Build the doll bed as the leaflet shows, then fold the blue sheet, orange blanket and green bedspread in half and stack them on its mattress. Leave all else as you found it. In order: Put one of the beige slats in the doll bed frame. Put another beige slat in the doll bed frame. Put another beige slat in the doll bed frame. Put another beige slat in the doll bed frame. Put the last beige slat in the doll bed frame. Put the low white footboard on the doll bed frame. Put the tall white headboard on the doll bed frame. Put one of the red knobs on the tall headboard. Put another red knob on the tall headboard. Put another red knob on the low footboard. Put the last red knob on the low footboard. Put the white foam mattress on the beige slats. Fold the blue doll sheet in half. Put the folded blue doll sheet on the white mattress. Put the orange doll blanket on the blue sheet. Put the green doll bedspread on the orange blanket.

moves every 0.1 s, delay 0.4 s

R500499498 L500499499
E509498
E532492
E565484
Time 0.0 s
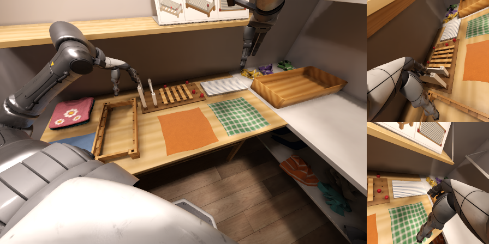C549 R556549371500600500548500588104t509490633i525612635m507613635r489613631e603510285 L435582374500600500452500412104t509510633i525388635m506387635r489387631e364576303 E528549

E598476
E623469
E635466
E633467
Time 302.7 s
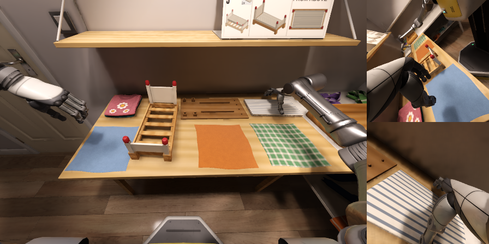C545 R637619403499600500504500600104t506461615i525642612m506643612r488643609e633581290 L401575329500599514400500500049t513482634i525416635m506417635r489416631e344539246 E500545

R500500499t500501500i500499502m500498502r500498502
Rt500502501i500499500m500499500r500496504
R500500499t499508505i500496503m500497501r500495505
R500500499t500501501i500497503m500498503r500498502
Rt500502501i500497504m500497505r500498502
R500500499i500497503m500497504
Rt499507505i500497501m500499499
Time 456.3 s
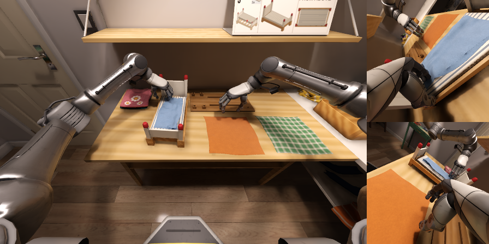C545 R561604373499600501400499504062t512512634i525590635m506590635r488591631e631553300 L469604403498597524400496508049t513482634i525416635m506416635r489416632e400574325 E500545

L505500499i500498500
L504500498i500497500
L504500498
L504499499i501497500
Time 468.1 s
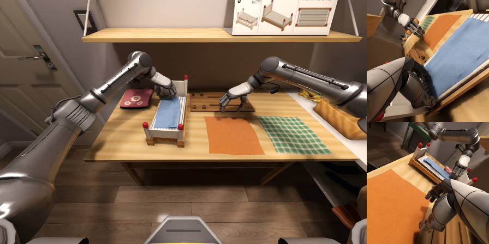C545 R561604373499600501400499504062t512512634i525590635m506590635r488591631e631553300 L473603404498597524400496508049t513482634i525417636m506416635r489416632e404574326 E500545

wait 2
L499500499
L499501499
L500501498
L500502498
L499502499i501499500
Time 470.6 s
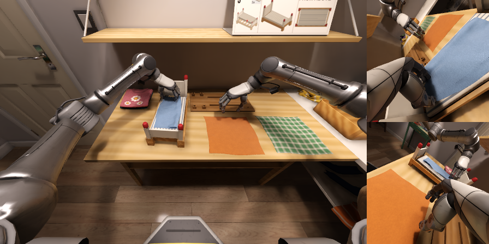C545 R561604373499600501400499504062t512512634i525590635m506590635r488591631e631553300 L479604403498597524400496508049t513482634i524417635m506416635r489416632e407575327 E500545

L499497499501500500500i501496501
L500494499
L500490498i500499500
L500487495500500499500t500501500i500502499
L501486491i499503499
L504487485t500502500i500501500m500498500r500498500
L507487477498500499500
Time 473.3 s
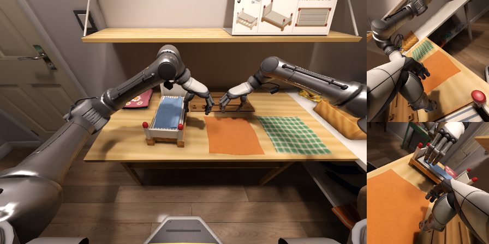C545 R561604374499600501400499504062t512512634i525590635m506590635r488591631e630553300 L516588353500600501400500505070t512492634i525406635m506406635r489405632e417575330 E500545

hold
Le499496501
Le491479503
L499499499500500500500e483462503
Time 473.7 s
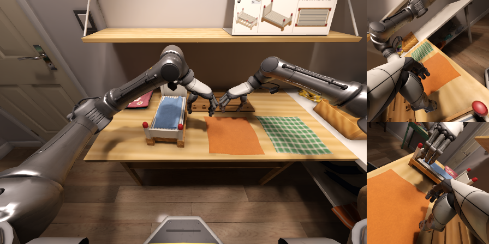C545 R561604374499600501400499504062t512512634i525590635m506590635r488591631e630553300 L517588351500600501400500505071t512493634i525405635m506405635r489405632e417575330 E500545

L499499499e482452502
Le487451501
Re497499504 Le490451499
Le493451497
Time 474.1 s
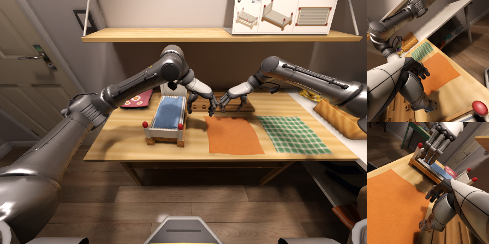C545 R561603373499600501400499504062t512512634i525590635m506590635r488591631e630553300 L517588351500600501400500505071t512493634i525405635m506405635r489405632e413566331 E500545

Le498452496
Le500470497
hold
hold
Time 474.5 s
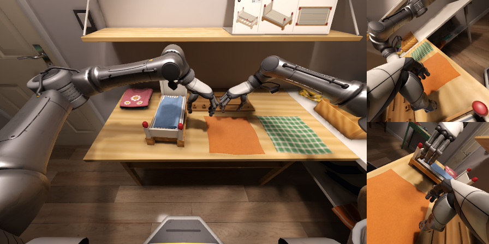C545 R561603374499600501400499504062t512512634i525590635m506590635r488591631e630552300 L517588351500600501400500505071t512493634i525405635m506405635r489405632e408544331 E500545

hold
Rt500499500i500501500m500501500 L505501496
R499500498m500502500r500501500 L512503492r500499500
R500502498499500500500i500501500 L521505488
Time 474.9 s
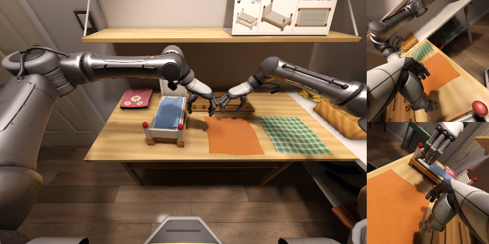C545 R561604374499600501400499504062t512512634i525590635m506590635r488591631e630552300 L517588352500600501400500505071t512493634i525405635m506405635r489405632e408536330 E500545

R500503499t500498500i500501500r500502500 L527507485500499500500t500501500m500499500
R500503499i500501500 L531509484e529502508
R500503498i500502500m500501500 L533509483500500500500e529501507
R500503498500499499500t500499500 L533509482
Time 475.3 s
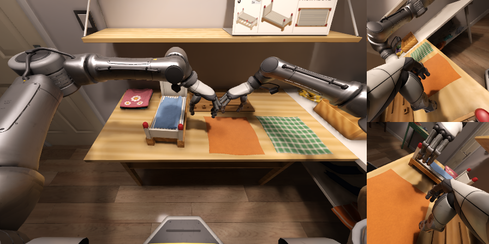C545 R561604373499600500400499504064t512511634i525591635m506592635r488592631e631553300 L523589349500600500400500505071t512493634i525405635m506405635r489405632e412537331 E500545

R499503498t500499500m500502500r500501500 L533510482500499499500r500499500
R499503499t500499500i500501500 L531512484500499499500
R500503498t500498500i500501500r500502500 L527515486
R500503498i500501500m500501500 L524518489
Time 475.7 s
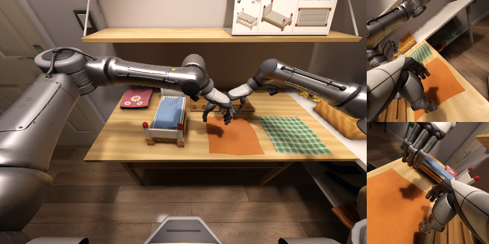C545 R562606373499600500400499503067t512509634i525593635m506592635r488593631e630554300 L537594342499600500400499505072t511493634i525405635m506405635r489404632e425537334 E500545

R499503498i500501500m500501500 L522520491
R499504498t500499500i500502500r500501500 L520521491
R500504498499500499500t500499500m500501500 L517522492
R499506499t500499500m500501500 L513520493
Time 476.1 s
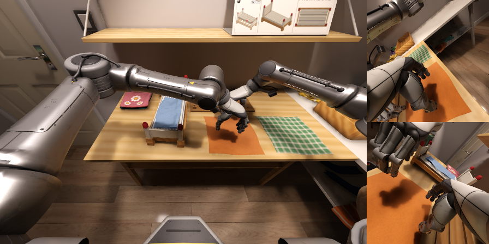C545 R562608373499600500400499503070t512508634i525594635m507594635r488595631e630554300 L550601336500600499400500504072t511493634i525405635m506405635r489404632e437542336 E500545

R499509499 L509518495e513512500
R499513498 L506517497
R499514498 L503515498
R499515498 L500514498
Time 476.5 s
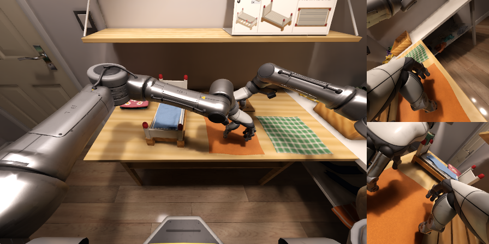C545 R562611373500600499400500503072t511507634i525595635m507595635r488595631e630555300 L558611333500600500400500504072t511493634i525405635m506405635r489404632e445549336 E500545

R499514498 L500512499
R499511499 L500510499
R499507499 L500506498
L499502498
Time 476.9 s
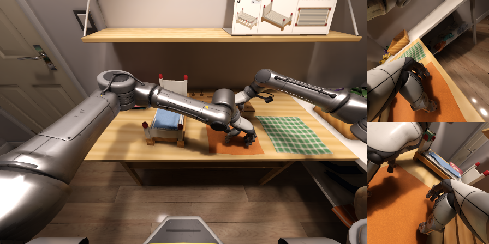C545 R562617372500600498400500503072t511507634i525595635m507595635r488596631e630559300 L560618332500600500400500504072t511493634i525405635m506405635r489404632e448553336 E500545

L499500499
R499499499
hold
hold
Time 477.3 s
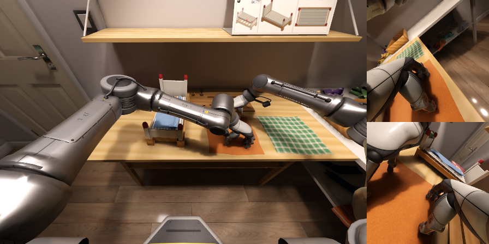C545 R562621372500600498400500503072t511507634i525595635m507595635r488596631e630561300 L560621332500600500400500504072t511493634i525405635m506405635r489404632e448556336 E500545

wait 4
L499500499
R499501499 L499502499
R499502499 L499503499
R499502499 L499504499
R499503499 Li500499500
R500504500m500501501 Lm500499501
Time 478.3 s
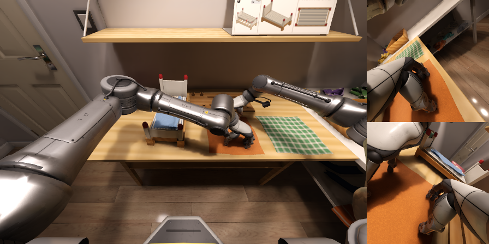C545 R562621372500600499400500503072t511507634i525595635m507595635r488596631e630561300 L560622332500600500400500504072t511493634i525405635m506405635r489404632e448556336 E500545

R500503500
hold
Rt501503500i500496500m500497501r500496500 Lt501496500i500504500m500503501r500503500
Rt501505500i500494500m500495501r500495500 Lt501494500i500505500m500505500r500504500
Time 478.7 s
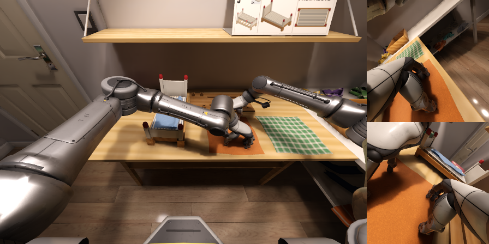C545 R562622372500600499400500503072t511507634i525595635m507595634r488596631e630562300 L561622332501600500400501504072t511493634i525405635m506405635r489404632e448557336 E500545

Rr500495500 Li500505500r500504500
R500503499t501505500i500495500r500495500 L498503499t501494500i500505500m500505500r500505500
Rt501505500i500495500m499495500r500495500 Li500505500m500505500r500505500
Ri500495500r500495500 Lt501494500i500505500r500505500
R500502499t501505500i500495500m500495500r500495500 Li500505500m500504500r500505500
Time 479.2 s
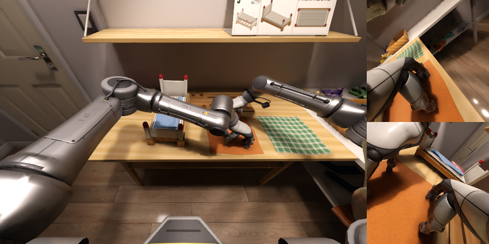C545 R562622373499600499400499503066t512509634i525590635m507593635r488591631e630562301 L561622332501600500400501504067t512492634i525408635m506408635r489407632e448557336 E500545

Ri500495500m500496500r500495500 Lt501495500i500505500m500504500r500505500
Rt501505500i500495500m500496500r500495500 Lt501495500i500505500m500504500r500505500
R500503499t501504500i500495500m500496500r500495500 Lt501495500i500505500m500504500r500505500
Rt501504500i500495500m500496500r500495500 Li500505500m500504500r500505500
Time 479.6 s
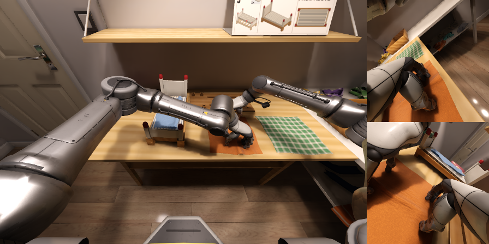C545 R562622373500600499400500503058t512513634i525586635m507589635r488585631e630562300 L561622332501600500400501504060t512488634i525411635m506413635r489413632e448557336 E500545

Rt501504500i500495500m500496500r500495500 Lt501495500i500505500m500504500r500506500
Rt501504500i500495500m500496500r500495500 Li500505500m500504500r500506500
Rt501504500i500495500m500496500r500495500 Lt501495500i500505500m500504500r500506500
Rt501504500i500495500m500496500r500495500 Li500505500m500504500r500506500
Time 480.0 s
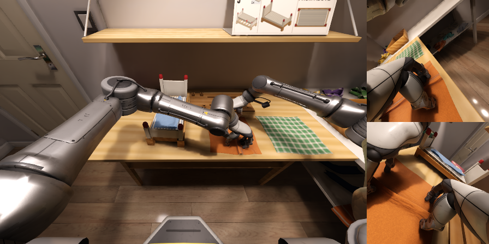C545 R562622373500600499400500503050t513517634i525582635m507584635r488579631e630562301 L561622332501600500400501504053t513485634i525415635m506417635r489419632e448557336 E500545

R499502498t501504500i500495500m500496500r500495500 Lt501495500i500505500m500504500r500506500
Rt501504500i500495500m500496500r500495500 Li500505500m500504500r500506500
R500503499t501504500i500495500m500496500r500495500 Lt501495500i500505500m500504500r500506500
Rt501504500i500495500m500496500r500495500 Li500505500m500504500r500506500
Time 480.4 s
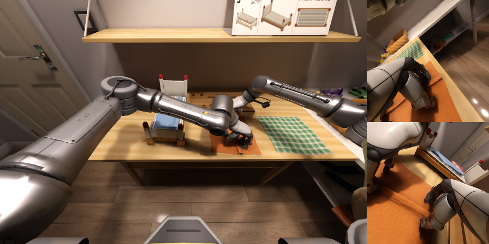C545 R562622373500600499400500503042t514520634i525577635m507579635r488573631e630562301 L561622332501600500400501504046t513482634i525418635m506422635r489427632e448557336 E500545

Rt501504500i500495500m500496500r500495500 Lt501495500i500505500m500504500r500506500
Rt501504500i500495500m500496500r500495500 Li500505500r500506500
Rt501504500i500495500m500496500r500495500 Lt501495500i500505500m500504500r500506500
Rt501504500i500495500m500496500r500495500 Lt501494500i500505500m500504501r500506499
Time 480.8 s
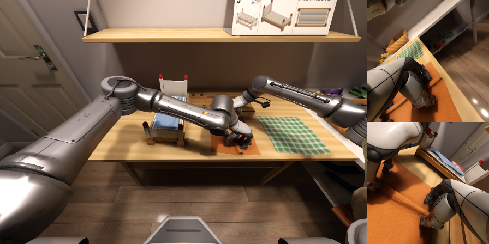C545 R562622373500600499400500503033t514524634i525572635m507574635r488567631e630562300 L561622332501600500400501504038t514479634i525423635m506427635r489434632e448557336 E500545

Rt501504500i500495500m500496500r500495500 Li499505500r500506499
R500502499t501504500i500495500m500496500r500495500 Lt501494500i499505500m500504500r500506500
Rt501504500i500495500m500496500r500495500 L499503499t501493500i500505500m500505500r500505500
R500503499t501504500i500495500m500496500r500495500 Lt501493500i500505500m500505500r500504500
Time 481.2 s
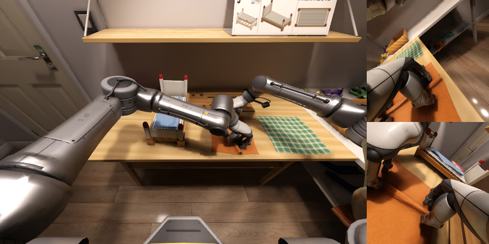C545 R562622373500600499400500503024t515528634i525567635m507569635r488560631e630562301 L561622332501600500400501504031t514477634i525428635m506432635r489441632e448557336 E500545

Rt501504500i500495500m500496500r500495500 Lt501492500i500505500m500505500
Rt501504500i500495500m500496500 Lt502491500i500505500m500505500
Rt501504500i500495500m500496500 Lt502490499i500505500m500505500
Rt501504501i500495500m500496501 L500503499t502489499i500505500m500505500
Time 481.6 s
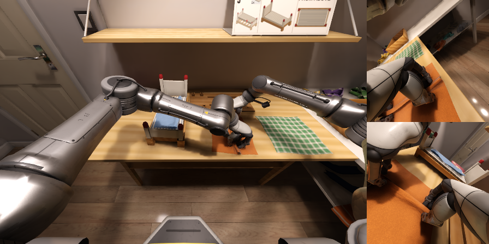C545 R562622373500600499400500503015t516532634i525561635m507564635r488554632e630562300 L561621332500600500400500504023t514474635i525434635m506437635r489448631e449556336 E500545

Rt501504500i500495499m500496500 Lt502488499i500505500m500505500
Rt501506500i499495499m500495500 Li500506500m500505500
R499503499t501506500i499496499m500494500 Lt501491500i500506500m500505500
Rt500502500 Lt502490499i500506499
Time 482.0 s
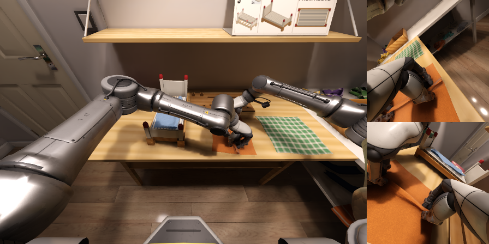C545 R562622373500600499400500503006t516536634i525556636m507560635r488551632e630562301 L561621332500600500400500504011t515469635i525439636m506443636r489449631e449556336 E500545

R500503499t501505499i499498499m500498499 Lt502489499i500505499
R500503499t501511497i499495498m499497498 L499503499t502490498i500502499
Rt502515496i498494498m499496498 Lt502487497i499503499m500504498
Rt502514496 L500503499t502482495i498506498m500505497
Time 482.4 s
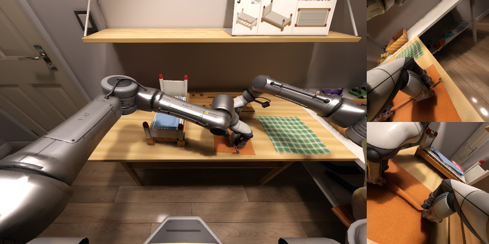C545 R562621373500600499400500503002t516537636i525553636m507556636r488551632e630561301 L561621332500600500400500504003t516465636i525446636m506446637r489449631e449556336 E500545

Rt502514496 Lt502482495
Rt501513497 L499502499t502483495
Rt501513497 Lt502483495
Rt501513497 Lt502484495
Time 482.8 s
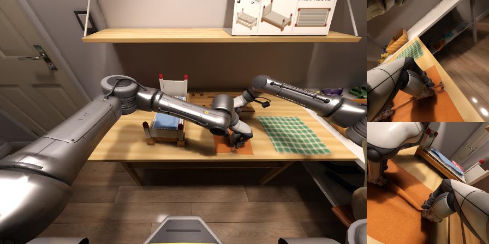C545 R562621373500600499400501503000t516538635i525552635m506555635r488551632e630561300 L561621332500600500400500504000t516463636i525448635m507447636r489449631e449556336 E500545

Rt501512496 L499503499t502484495
Rt501512496i499493497 Lt502484495
Rt501512496 Lt502484495
Rt501512496 Lt502484495
Rt501512497 Lt502484495
Rt501512497 Lt502484495
R499503499t501512497 Lt502484495
Rt501512496 Lt502484495
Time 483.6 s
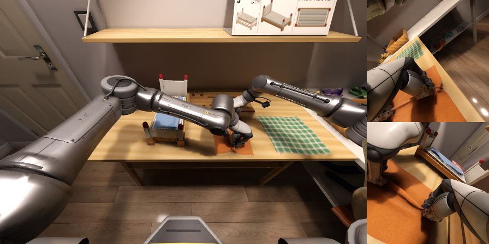C545 R562621373501600499400501503000t517539635i526553635m506555636r488551632e630561300 L560621332500600500400500504000t516462636i525448635m507447636r489449631e448556336 E500545

Rt501512496 Lt502484495
Rt501512496 Lt502484495
Rt501512497 Lt502484495
Rt501512497i498494498 Lt502484495
Rt501512497 Lt502484495
Rt501512496 Lt502484496
R499502499t501512496 Lt502484496
Rt501513496 Lt502484495
R499503499t501513496 Lt502484495
Rt501513496 Lt502484495
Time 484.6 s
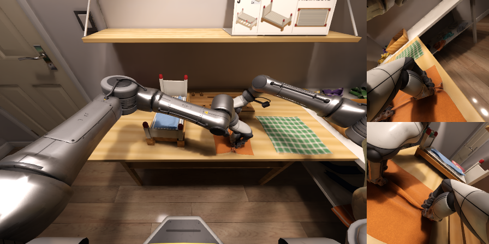C545 R562621373501600499400501503000t517539635i526552635m506555636r488551632e630561301 L560621332500600500400500504000t516462636i525448635m507447636r489449631e448556336 E500545

Rt501513496 L499502499t502484495
Rt501513496 Lt502484495
Rt501513496 Lt502484495
Rt501513496 Lt502484495
Rt501513496 Lt502484495
Rt501513496 Lt502484495
Rt502517495i497492497m500495498 Lt502480494i498507497m499506498
R499502499t502518494i497491496 Lt503479493i498508496
Rt502519494 L499501499t503478493
R499501499t502518494m500494497 L499501499t503479493i497508497m500506497
R499500499t502518494 L499500499t503479493
R499499499t502518494 L499499499t502479493
R499496498t502518494 L499496499t502479493
R499494498t502518494 L499494499t502479493
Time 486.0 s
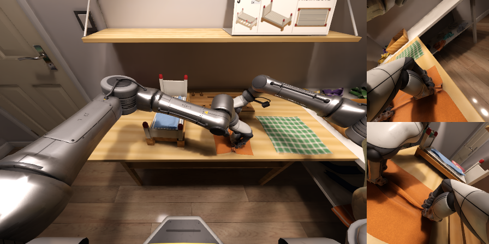C545 R562621372500600499400501503000t517540635i526553635m507556636r488551632e630561300 L560621332500600500400500504000t516461636i526448635m506447636r489449631e448556336 E500545

R499491499t502518494 L499492498t502479493
R499489499t502518494 L499490498t502479493
R499488499t502518494m499494497 L499488499t502479493
R499487499t502518494 L499487499t502479493i498509496
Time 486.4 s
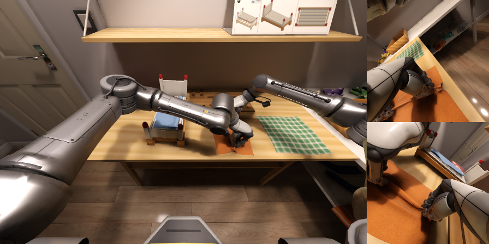C545 R562620372500600499400500503000t517540635i526553635m507556636r488551632e630561300 L560620332500600500400500504000t517461636i524447635m507448636r489449631e448555336 E500545

R499487500t502518494 L499487500t502480493
R499488500501500500500t502518494 L498488501t502480493
R498486501502501500500t502518494 L498486502t502480493
R497482503502501500500t502518494 L497482503t502480493
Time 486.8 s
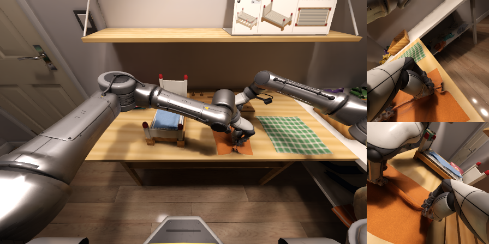C545 R562615372500600499400500503000t517540635i526553635m507556636r488551632e630559300 L560615332500600500400500504000t517461636i524447635m507448636r489449631e448552336 E500545

R496478504502500500500t502518494 L497478504t502480493
R496475504503500500500t502518494 L496476505t502480493
R497474504503500500500t502518494e498489503 L496475505t502480493
R497475504503500500500t502518494e498488504 L496475505t502480493
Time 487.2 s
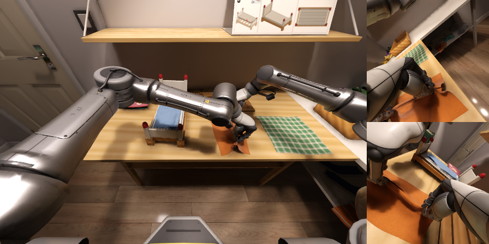C545 R561609373500600501400500504000t517540635i526553635m507556636r488551632e630556300 L560609333500600500400500504000t517460635i525447635m507448636r489449631e447548336 E500545

R497476504503501500500t502518494 L496476505500501500500t502480493
R497477503502501500500t502518494 L496477505t502480493
R497480503502500500500t502518494 L497480504t502480493e502488499
R497485502502500500500t502518494 L498485503t502480493e502490499
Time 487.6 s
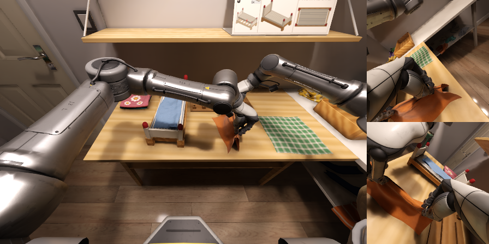C545 R560599376500600505400500504000t517540635i526553635m507556636r488551632e630551300 L559598336500600500400500504000t517460635i525447635m507448636r489449631e445542336 E500545

R498490500t502518494 L498491501t502480493
Rt502518494 Lt502480493
Rt502518494 Lt502480493
Rt502518494 Lt502480493
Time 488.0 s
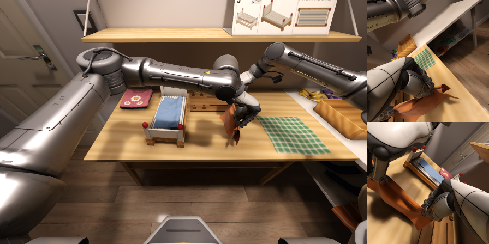C545 R559591377500600508400500505000t517540635i526553635m507556636r488551632e629548301 L558590338500600500400500505000t517460635i525447635m507448636r489449631e445536335 E500545

R499499499t502518494 Lt502480493
Rt502518494 Lt502480493
Rt502518494 Lt502480493
Rt502518494 Lt502480493
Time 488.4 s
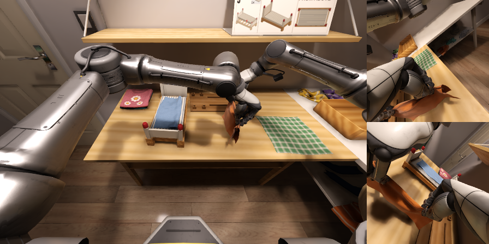C545 R559590377500600509400500505000t517540635i526553635m507556636r488551632e629548301 L557590338500600500400500505000t517460635i525447635m507448636r489449631e444536335 E500545

Rt502518494 Lt502480493
Rt502518494 Lt502480493
Rt502518494 Lt502480493
Rt502518494 Lt502480493
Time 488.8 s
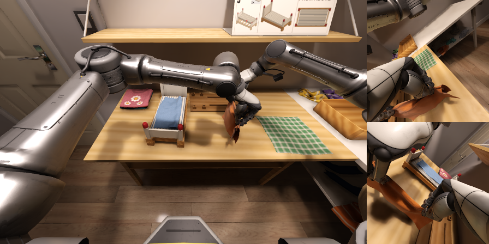C545 R559590377500600508400500505000t517540635i526553635m507556636r488551632e629548301 L557590338500600500400500505000t517460635i525447635m507448636r489449631e444536335 E500545

Rt502518494 Lt502480493
Rt502518494 Lt502480493
Rt502518494 Lt502480493
R501501499t502518494 L501501499t502480493
R504504499t502518494 L504504498t502480493
R507507499499500500500t502518494 L507507498t502480493
R508508498t502518494 L509509498t502480493
R509509498499500500500t502518494 L509510498t502480493
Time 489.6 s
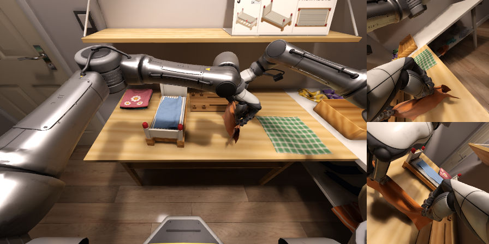C545 R559590377500600509400500505000t517540635i526553635m507556636r488551632e629548301 L558590338500600500400500505000t517460635i525447635m507448636r489449631e445536335 E500545

R509509498t502518494 L509509497t502480493
R509509498499500500500t502518494 L508509497t502480493
R508509498t502518494 L508509497t502480493
R506509498499500499500t502518494 L506509498t502480493
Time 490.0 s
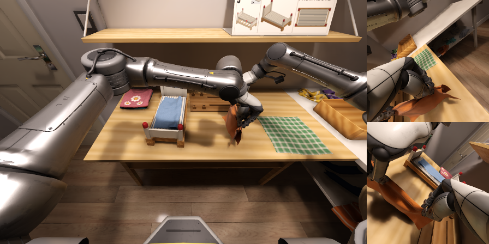C545 R563593377500600507400499505000t517540635i526553635m507556636r488551632e630549299 L561593338500600499400500505000t517460635i525447635m507448636r489449631e449539335 E500545

R503508499499500499500t502518494 L503509498501500500500t502480493
R498507499499500500500t502518494 L498508498t502480493
R494507498499500500500t502518494 L495508498t502480493
R493508498499500500500t502518494 L493507498t502480493
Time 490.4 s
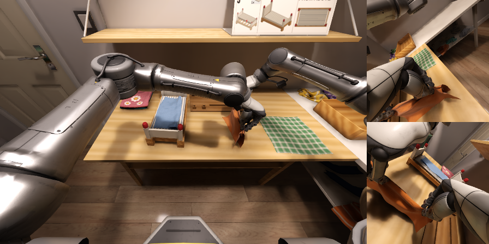C545 R567598377500600506400499505000t517540635i526553635m507556636r488551632e631551298 L565598337500600500400500505000t517460635i525447635m507448636r489449631e453542335 E500545

R493508498499500500500t502518494 L493507498t502480493
R493507498499500500500t502518494 L493508498t502480493
R493507498499500500500t502518494 L493508498t502480493
R494506499t502518494 L494506498t502480493
